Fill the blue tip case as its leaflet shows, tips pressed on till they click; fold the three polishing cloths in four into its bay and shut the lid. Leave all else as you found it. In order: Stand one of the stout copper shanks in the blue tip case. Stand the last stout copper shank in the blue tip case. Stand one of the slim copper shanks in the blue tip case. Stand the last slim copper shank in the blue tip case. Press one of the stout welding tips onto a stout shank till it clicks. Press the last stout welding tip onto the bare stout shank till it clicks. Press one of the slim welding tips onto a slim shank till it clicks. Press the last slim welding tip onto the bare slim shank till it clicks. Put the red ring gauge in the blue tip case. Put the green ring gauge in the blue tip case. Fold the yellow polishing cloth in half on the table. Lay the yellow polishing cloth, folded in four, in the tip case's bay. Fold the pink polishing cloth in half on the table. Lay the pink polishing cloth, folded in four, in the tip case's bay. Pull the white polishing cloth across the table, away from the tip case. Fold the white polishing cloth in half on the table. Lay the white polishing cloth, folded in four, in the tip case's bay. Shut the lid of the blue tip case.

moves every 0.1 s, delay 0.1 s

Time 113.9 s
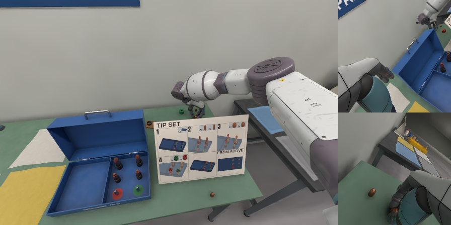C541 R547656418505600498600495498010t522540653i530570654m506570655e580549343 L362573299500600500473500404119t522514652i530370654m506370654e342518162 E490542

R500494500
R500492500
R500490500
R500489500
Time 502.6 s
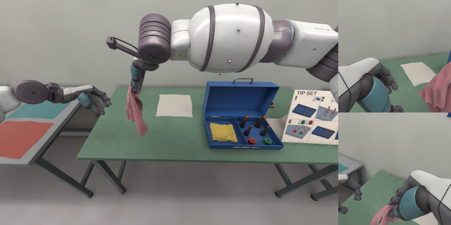C543 R464573365466594497491500600000t522552655i533566656m507561654e601524326 L420606367561579497493501400040t521473653i530412654m506412654e331549243 E500544

L498528499499496486500
L499519500499497490500
L499512500499497494500
hold
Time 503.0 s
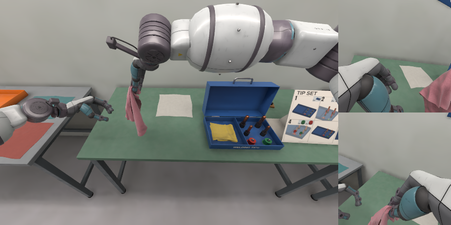C543 R464573365466594497491500600000t522552655i533566656m507561654e601524326 L420617367576565500500501400040t521473653i530412654m506412654e331553242 E500544

L500502499
hold
hold
hold
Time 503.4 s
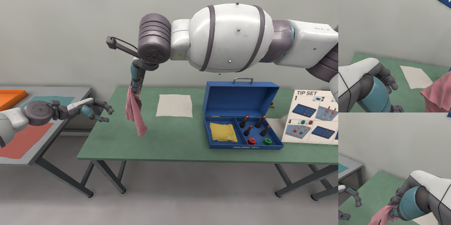C543 R464573365466594497491500600000t522552655i533566656m507561654e601524326 L420618367577564501501500400040t521473653i530412654m506412654e331553242 E500544

hold
hold
hold
hold
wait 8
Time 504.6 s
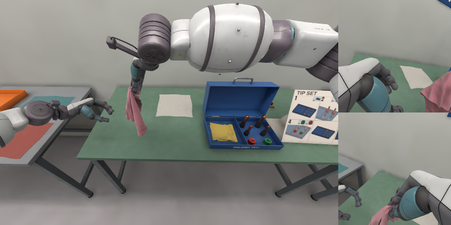C543 R464573365466594497491500600000t522552655i533566656m507561654e601524326 L420618367577564501501500400040t521473653i530412654m506412654e331553242 E500544

hold
hold
hold
hold
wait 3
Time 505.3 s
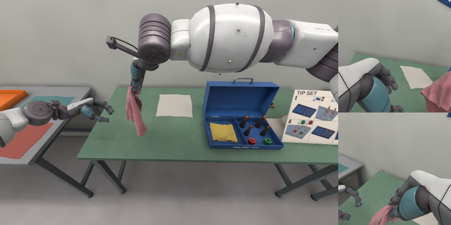C543 R464573365466594497491500600000t522552655i533566656m507561654e601524326 L420618367577564501501500400040t521473653i530412654m506412654e331553242 E500544

hold
hold
hold
hold
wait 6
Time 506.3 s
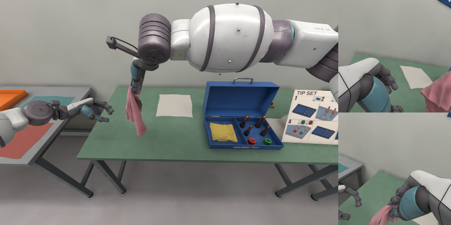C543 R464573365466594497491500600000t522552655i533566656m507561654e601524326 L420618367577564501501500400040t521473653i530412654m506412654e331553242 E500544

hold
hold
hold
hold
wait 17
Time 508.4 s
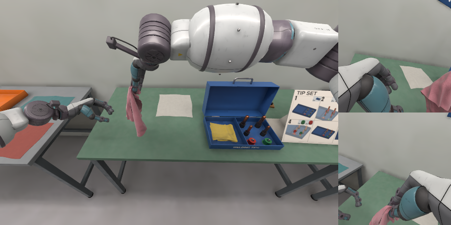C543 R464573365466594497491500600000t522552655i533566656m507561654e601524326 L420618367577564501501500400040t521473653i530412654m506412654e331553242 E500544

hold
hold
hold
hold
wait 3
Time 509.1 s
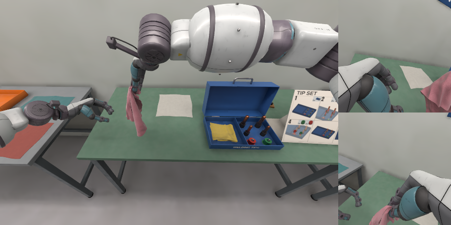C543 R464573365466594497491500600000t522552655i533566656m507561654e601524326 L420618367577564501501500400040t521473653i530412654m506412654e331553242 E500544

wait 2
L500499502500502500500t500498500i500501500m499502500
L501499504500505501500t500499500m499500500
L502498507500508501500t500494500i500502500m500501500
L503497510501512502500t500499500i500500501m500501500
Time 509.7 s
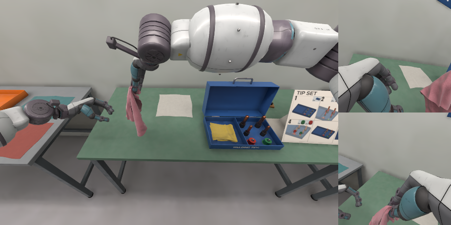C543 R464573365466594497491500600000t522552655i533566656m507561654e601524326 L420618368576565498497500400038t521472653i530413654m506413654e331554243 E500544

L504496513501515503500t500498500i500503500m500503500
L504494515501517503500t500493499i500505499
L504494515501518503500t500500501i500502500m500501500e513510533
L505494515501518503500t500499500i500502500m500501500e514508534
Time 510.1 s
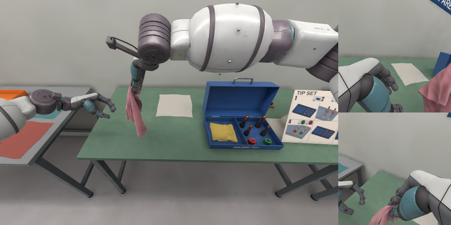C543 R464573365466594497491500600000t522552655i533566656m507561654e601524326 L421616372572567484477501403032t522468653i530416654m506415654e335559252 E500544

L505494515501518503500t500503500i500499500
L505495515501518503500t500501500
L506494515501518503500i500499500
L506494514501518503500
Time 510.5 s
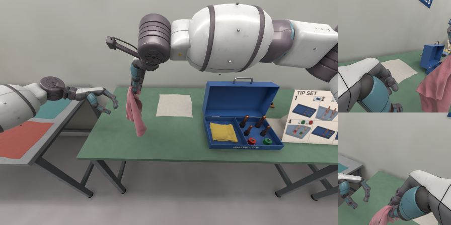C543 R464573365466594497491500600000t522552655i533566656m507561654e601524326 L423613378563570467452502412031t521468653i530416654m506416654e341563267 E500544

L506495514501518503500
L506494514501518503500
L509494511500518504500e527496539
L512494507500518505500
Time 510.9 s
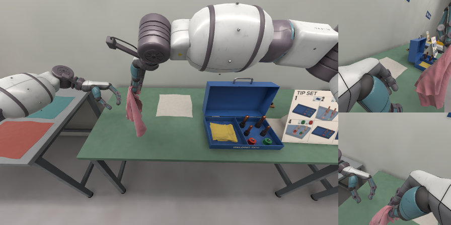C543 R464573365466594497491500600000t522552655i533566656m507561654e601524326 L425611383550573453431501428032t521468653i530416654m506416654e351565283 E500544

L517494503500517506500
L520496498499517507500
L521495496499517508500
L522495496499517508500
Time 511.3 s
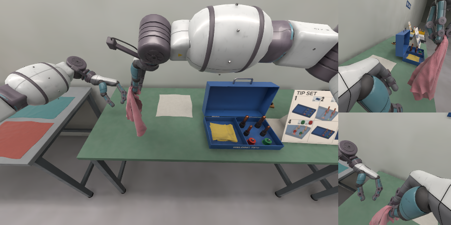C543 R464573365466594497491500600000t522552655i533566656m507561654e601524326 L431609384528576442413494451032t521468653i530416654m506416654e364563299 E500544

L522495496499517507500
L522494496499517507500e526489526
L522495495499517508500
L522494495499517507500
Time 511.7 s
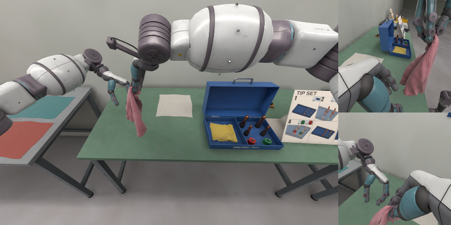C543 R464573365466594497491500600000t522552655i533566656m507561654e601524326 L438607382508577437406485470032t521468653i530416654m506416654e371560307 E500544

L522496494498517507500
L521495495499517507500
L520496495499516507500
L517496496499513506500
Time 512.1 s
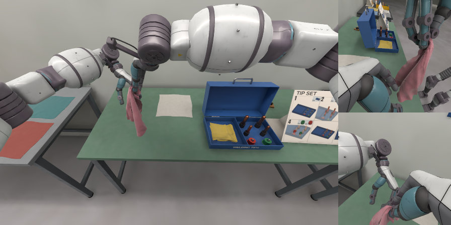C543 R464573365466594497491500600000t522552655i533566656m507561654e601525326 L446605380484576437403475495032t521468653i530416654m506416654e383557316 E500544

L512498497499509504500
L507498498500506502500
L503499499500503501500
Le501496501
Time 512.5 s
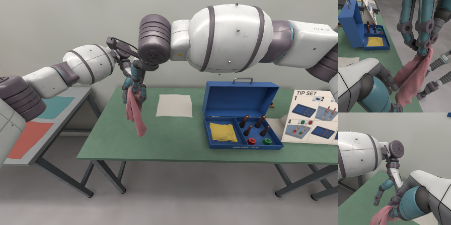C543 R464573365466594497491500600000t522552655i533566656m507561654e601525326 L451604379470574439405469509032t521468653i530416654m506416654e389556320 E500544

hold
hold
hold
hold
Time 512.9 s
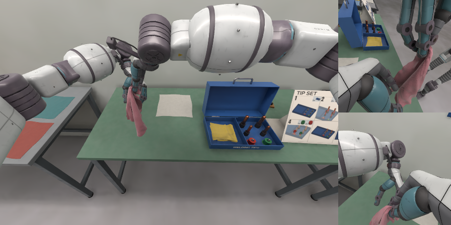C543 R464573365466594497491500600000t522552655i533566656m507561654e601524326 L451603378470574439405469510032t521468653i530416654m506416654e390554321 E500544

hold
hold
hold
hold
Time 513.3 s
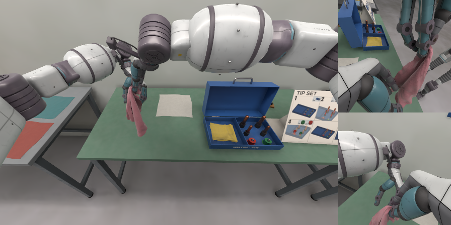C543 R464573365466594497491500600000t522552655i533566656m507561654e601524326 L451603378470574439405469510032t521468653i530416654m506416654e390554320 E500544

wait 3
R500500500500499500500
R500500500500497499500 L499501501500499499500
R500500501501494499500 L499502502499499498500
R500500501501492499500 L498503503499498497500
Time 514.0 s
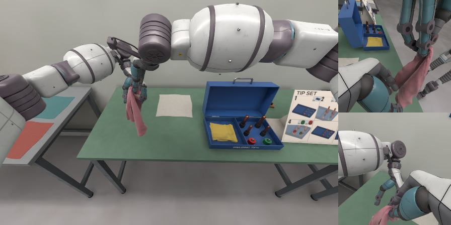C543 R464573365467594496488500599000t522552655i533566656m507561654e601525326 L451604379471574439405470509032t521468653i530416654m506416654e390555320 E500544

R500500501501489499500 L499504505499498497500
R500499501501488499500 L498504505499498497500
R500499501501487498500 L498504505499498496500
R500499501501487498500t502528489 L498504505499497496500
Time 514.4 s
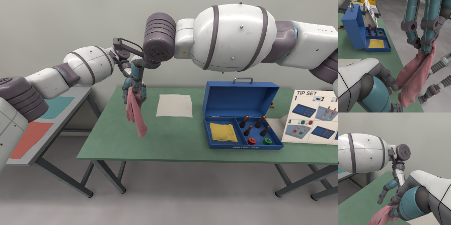C543 R464573365470595493472499596000t522552654i533565656m507561654e603525325 L450605380476574437404475507032t521468653i530416654m506416654e390556320 E500544

R499500501501487499500 L498504504499497496500
R499500500501487499500 L498504504498498496500
R500500501501488499500 L498504505498498496500
R500499501501488498500e502498499 L498504505499497497500
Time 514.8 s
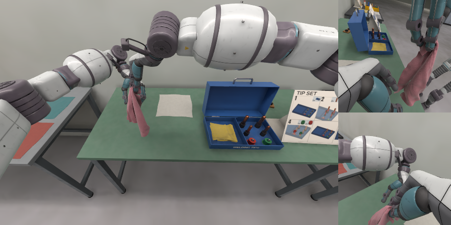C543 R464573365474596489454498589000t522552654i533565656m507561654e605526324 L450607382483574435402481504032t521468653i530416654m506416654e391559320 E500544

R500500500501487498500 L498504505499497497500
R499499500501487499500 L497504504499498496500
R499500500501487499500 L498505504499498496500
R500500501501487498500 L498505505499497496500
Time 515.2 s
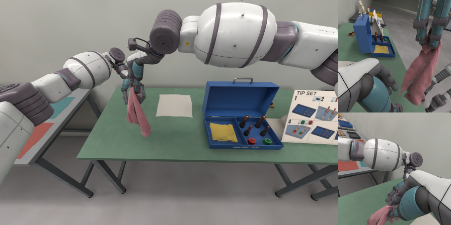C543 R464573365479597486439498579000t522552654i533565656m507561654e605526324 L449609384489574433401486501032t521468653i530416654m506416654e392561321 E500544

R500500501501487498500 L498504505499497496500
R499500500501487498500 L498504505498498496500
R499500500501487499500 L498504505498498497500
R500500500501488499500 L498505505499498497500
